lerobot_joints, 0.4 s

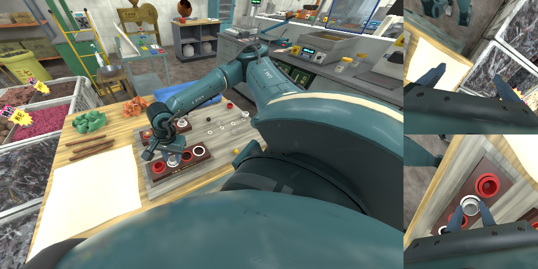R joints 94 51 -111 124 -98 74 -47, 358 -191 64, -1 0 -100, 86 51 -1, 37. L joints -24 128 35 128 121 -73 53, 337 246 245, 0 0 -100, 0 100 0, 110. Torso joints 378. Base. Head -47 47. Camera 84 -58 505, 46 -50 -73, -73 -68 0
{"right_j1.pos": 93.9, "right_j2.pos": 51.4, "right_j3.pos": -111.2, "right_j4.pos": 123.9, "right_j5.pos": -97.9, "right_j6.pos": 73.8, "right_j7.pos": -47.4, "right_grip.pos": 34, "left_j1.pos": -24.0, "left_j2.pos": 128.1, "left_j3.pos": 34.8, "left_j4.pos": 127.9, "left_j5.pos": 120.9, "left_j6.pos": -73.4, "left_j7.pos": 52.6, "left_grip.pos": 100, "t1.pos": 377.6, "forward.pos": 0.0, "left.pos": 0.0, "turn_left.pos": 0.0, "pan.pos": -47.1, "tilt.pos": 47.0}

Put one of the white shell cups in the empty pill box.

{"right_j1.pos": 93.4, "right_j2.pos": 51.2, "right_j3.pos": -111.4, "right_j4.pos": 123.6, "right_j5.pos": -98.4, "right_j6.pos": 73.4, "right_j7.pos": -47.4, "right_grip.pos": 47, "left_j1.pos": -24.0, "left_j2.pos": 128.1, "left_j3.pos": 34.8, "left_j4.pos": 127.9, "left_j5.pos": 120.9, "left_j6.pos": -73.4, "left_j7.pos": 52.6, "left_grip.pos": 100, "t1.pos": 377.6, "forward.pos": -0.3, "left.pos": -0.1, "turn_left.pos": 0.0, "pan.pos": -47.1, "tilt.pos": 47.0}
